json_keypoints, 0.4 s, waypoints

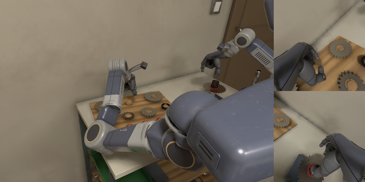R 569 -222 978, -1 6 -100, 98 20 0, 44, tips 15 7 121, 15 88 124, 6 44 74, -10 40 66, -21 39 60. L 632 148 885, -7 -32 -94, -96 28 -2, 11, tips 18 -28 107, 18 -65 108, 6 -43 74, -10 -40 66, -21 -39 60. Base. Camera -189 441 1405, 81 -30 -51, -32 -95 4
{"right": {"points": [571.0, -228.4, 1097.6, 538.2, -227.9, 977.9, 600.6, -215.3, 977.8], "thumb": [15.4, 7.1, 121.0], "index": [15.0, 88.0, 124.1], "middle": [6.1, 43.6, 74.2], "ring": [-9.6, 40.4, 65.9], "little": [-21.5, 38.9, 59.7]}, "left": {"points": [640.5, 186.4, 998.8, 616.8, 152.4, 885.1, 646.8, 143.6, 885.7], "thumb": [17.5, -28.1, 106.7], "index": [17.5, -65.3, 108.2], "middle": [6.2, -43.5, 74.2], "ring": [-9.9, -40.1, 66.1], "little": [-21.4, -39.0, 59.5]}, "base": [0.0, 0.0, 0.000]}

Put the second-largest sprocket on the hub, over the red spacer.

{"right": {"points": [622.7, -169.0, 1064.2, 594.8, -153.9, 946.9, 631.1, -142.0, 946.0], "thumb": [17.5, 25.6, 106.7], "index": [17.4, 69.1, 107.8], "middle": [6.0, 43.6, 74.1], "ring": [-9.6, 40.5, 65.7], "little": [-21.2, 39.0, 59.4]}, "left": {"points": [688.2, 137.0, 958.7, 654.6, 105.5, 846.7, 683.6, 93.5, 845.8], "thumb": [17.4, -28.0, 106.7], "index": [17.4, -65.3, 107.7], "middle": [6.1, -43.5, 74.1], "ring": [-9.9, -40.2, 66.0], "little": [-21.0, -39.0, 59.5]}}
